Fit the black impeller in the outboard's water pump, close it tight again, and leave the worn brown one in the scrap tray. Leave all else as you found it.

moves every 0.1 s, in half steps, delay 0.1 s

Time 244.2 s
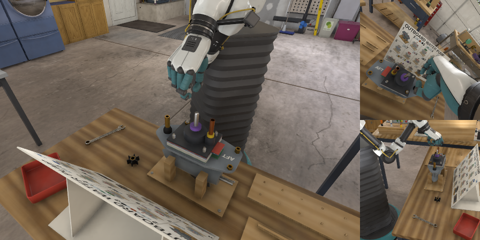C538 R507561358500600500447500415010t517529607i518565608m506543574r490540566l478540559e517565439

hold
hold
hold
hold
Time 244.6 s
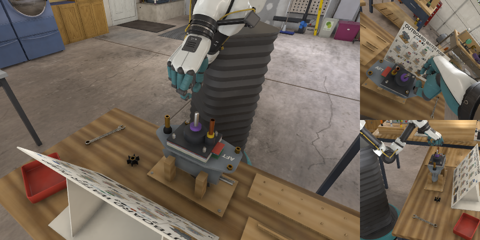C538 R506561358500600500447500415010t517529607i518565608m506543574r490540566l478540559e516565439

hold
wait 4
R499516508i500499500
R497538516500498500500
R495566526499494502500
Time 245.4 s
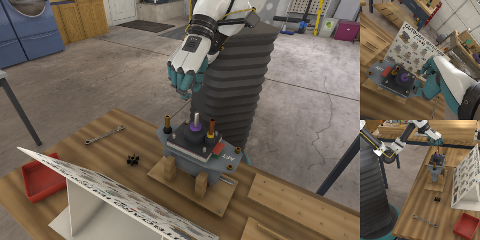C538 R506563358500600500447500415010t517529607i518565608m506543574r490540566l479540559e515566441

R493578533499492502500
R493586538500492500500
R494582536501494498500
R497566527501494498500
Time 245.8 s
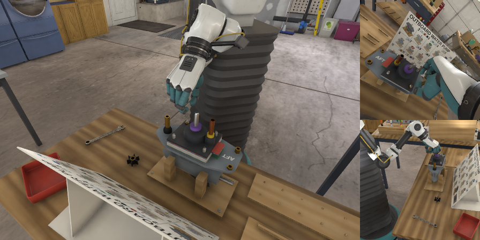C538 R505576363499600500451500413010t517529607i518564608m506543574r490540566l478540559e512570452

R499548516
R502526507
hold
hold
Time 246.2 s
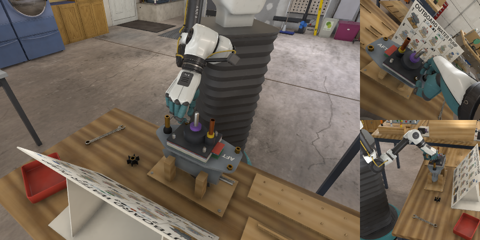C538 R504587367500600500453500412010t517529607i518564608m506543574r490540566l478540559e509573460

hold
hold
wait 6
R502504501498540499500t500501500
R501512503497580501500
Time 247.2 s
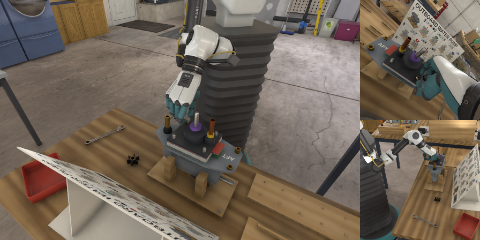C538 R504587367500600500448500415009t517529607i518564608m506543574r490540566l478540559e511573460

R506516502499606502500
R508514503499602502500t500505500i501495500
R504506499499572502500
R502502501500536500500i500495500
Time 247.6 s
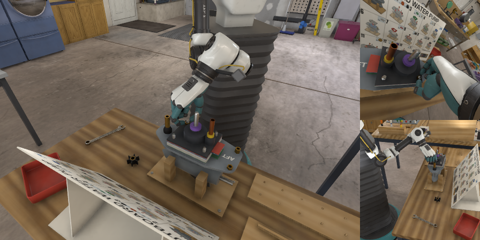C538 R505591367500600499408499461004t517533607i518561608m506543574r490540566l479540559e524571452

Ri500495500
R499498504500492500500t500497500i500495500
R499498502502458501500t501500498i501497498
R501498503502422501500t501507496i502493495m500500498r500500498l500500498
